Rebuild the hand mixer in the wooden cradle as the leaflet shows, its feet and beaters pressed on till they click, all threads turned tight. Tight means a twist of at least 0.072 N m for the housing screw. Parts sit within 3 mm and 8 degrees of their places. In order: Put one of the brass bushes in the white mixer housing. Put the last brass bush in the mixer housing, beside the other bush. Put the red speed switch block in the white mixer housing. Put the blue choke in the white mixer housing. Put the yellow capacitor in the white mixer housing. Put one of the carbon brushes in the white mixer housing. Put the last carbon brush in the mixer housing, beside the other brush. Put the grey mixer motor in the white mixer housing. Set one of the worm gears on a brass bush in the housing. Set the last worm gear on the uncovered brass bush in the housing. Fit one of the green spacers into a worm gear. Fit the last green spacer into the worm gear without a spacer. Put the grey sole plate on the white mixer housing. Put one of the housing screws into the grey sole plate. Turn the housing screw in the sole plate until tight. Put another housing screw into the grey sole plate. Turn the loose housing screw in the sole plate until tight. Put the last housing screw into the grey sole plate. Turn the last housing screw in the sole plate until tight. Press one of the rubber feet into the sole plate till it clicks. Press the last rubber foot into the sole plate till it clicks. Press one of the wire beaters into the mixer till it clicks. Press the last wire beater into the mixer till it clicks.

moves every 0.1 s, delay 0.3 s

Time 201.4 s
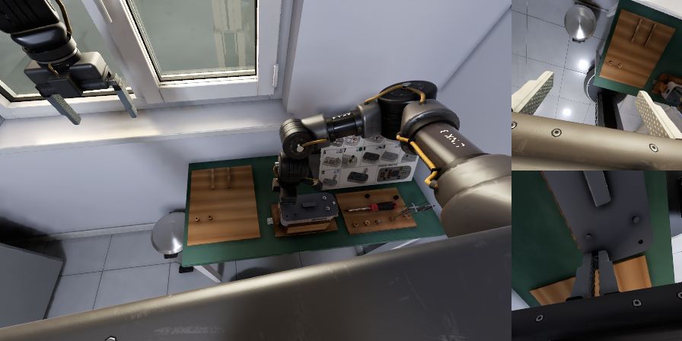C556 R525671329500600500477500403007e580577337 L417584338500600500598500517110e383502288

R500500499500542500507
R500500499500524500500
hold
hold
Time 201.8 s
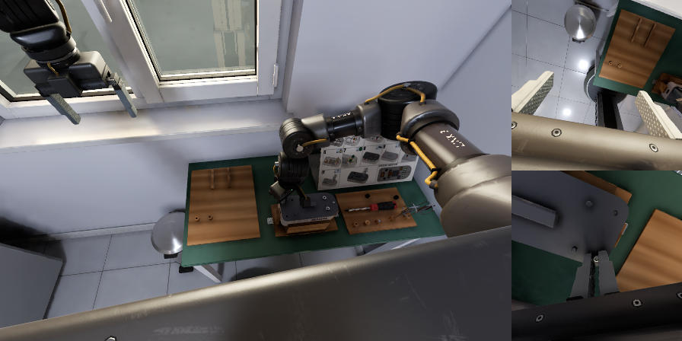C556 R525671329500600500413500450017e580578336 L417583338500600500598500517110e383502288

hold
hold
hold
R500500500500479500500
R500500500500457500500e498492503
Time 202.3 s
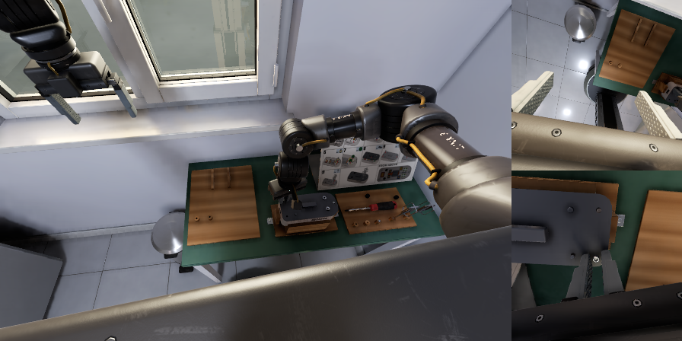C556 R525671329500600500408500461014e580579336 L417583338500600500598500517110e384502288

R500500500500442500500
R500500500500439500500
R500500500500437500500e496489504
R500500500500436500500
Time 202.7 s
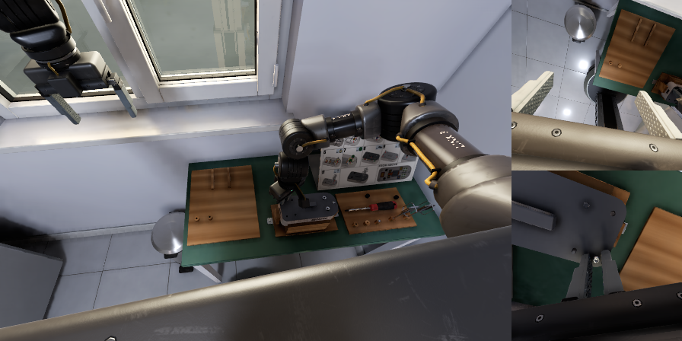C556 R525671329500600500435500424014e580577337 L417583338500600500598500517110e383502288

R500499500500436500500
R500500500500437500500e495490503
R500500500500438500500
R500500500500437500500e493487504
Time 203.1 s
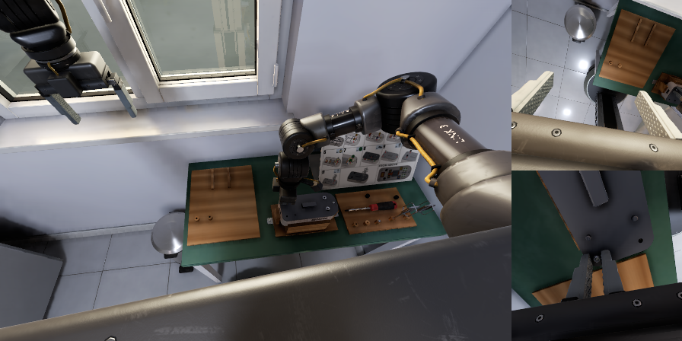C556 R525671329500600500516500401014e578573338 L417583338500600500598500517110e383502288

R500500500500437500500
R500500500500436501500
R500500500500437501500
R500500500500437500500e492488503
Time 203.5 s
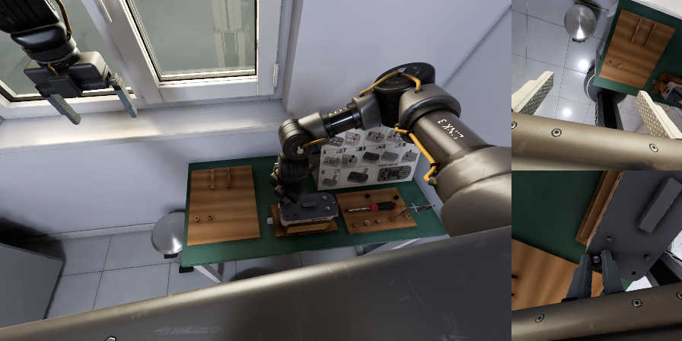C556 R525671329500600500585500447014e575568340 L417583338500600500598500517110e383502288

R500500500500437500500
R500499500500437500500
R500500500500436500500e500497501
R500500500500437501500
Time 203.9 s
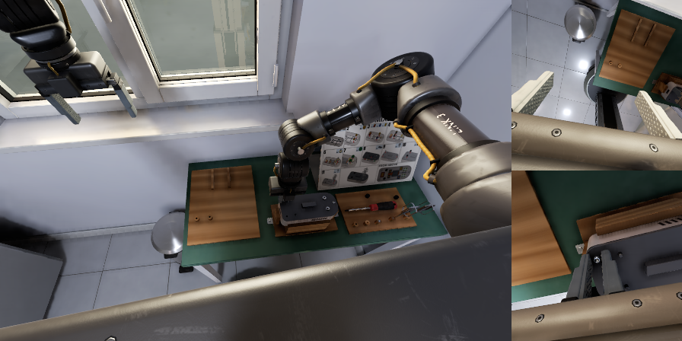C556 R525671329500600500596500529014e572564341 L417583338500600500598500517110e383502288

R501501500500437501500e502503499
R500500500500437501500
R500500500501436500500e498500500
R500499500501437500500e501501500
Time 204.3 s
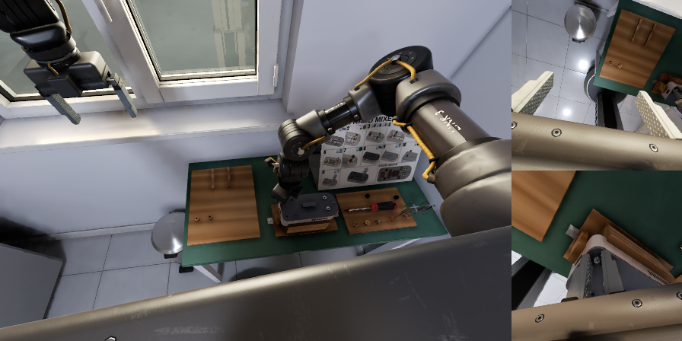C556 R525671329500600499541501591014e572563341 L417583338500600500598500517110e384502288

R500500499500437500500
R500500499500436500500e500500500
R500500500500436500500e499500500
R501500500500440500486
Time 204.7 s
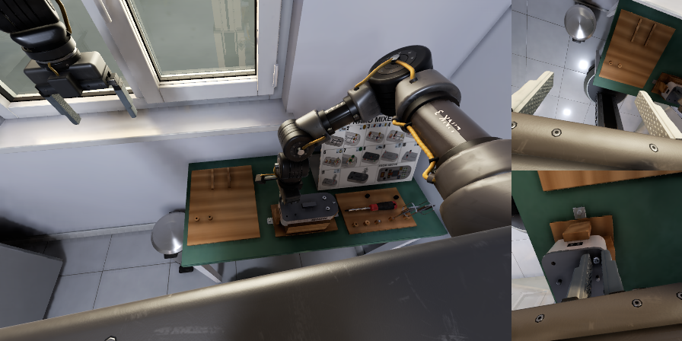C556 R525671329500600500458500591014e572563341 L417583338500600500598500517110e384502288

R501500500500457500500
R500500500500476500500
R500500500500491500500
hold
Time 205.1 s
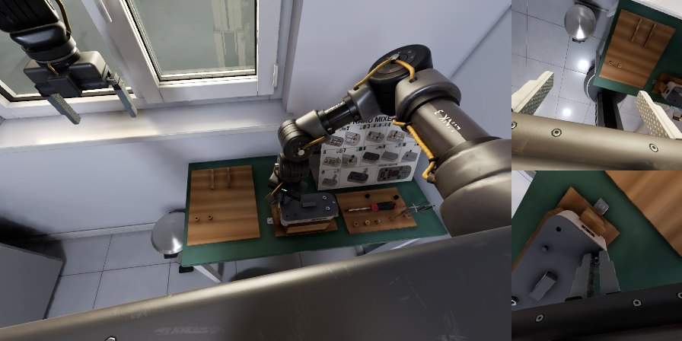C556 R525671329500600500407500536008e571562341 L417583338500600500598500517110e383502288

hold
hold
hold
hold
hold
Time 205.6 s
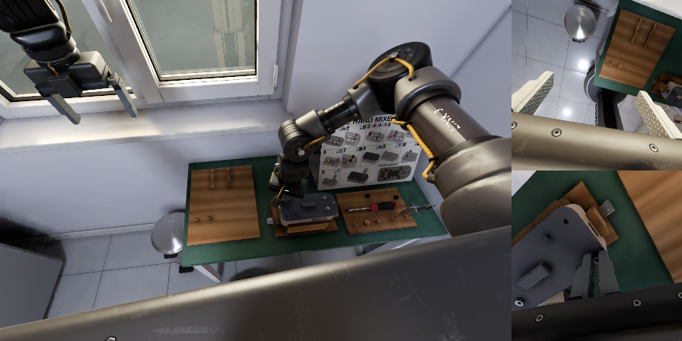C556 R525671329500600500404500528008e571562341 L417583338500600500598500517110e384502288

R500500500500521500500
R500500500500543500500
R500500500500559500500
R500500500500562500500
R500500500500563500500
R500500499500563500500
